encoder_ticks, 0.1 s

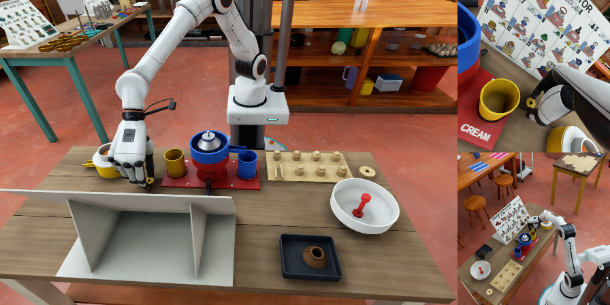R joints 39 29 93 32 40 -79, 644 -340 761, 0 1 -100, 100 -1 0, 13, tips 22 41 176, 22 89 177, 9 62 98, -14 57 87, -30 57 78. Torso joints 330. Camera 1170 -39 1328, -76 -5 -65, -5 100 -2
2490,2384,3105,2409,2503,1153,13,22,41,176,22,89,177,9,62,98,-14,57,87,-30,57,78,330

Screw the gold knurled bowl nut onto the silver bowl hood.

2490,2384,3104,2407,2503,1154,0,23,50,174,23,82,175,9,62,94,-14,58,83,-30,58,75,330
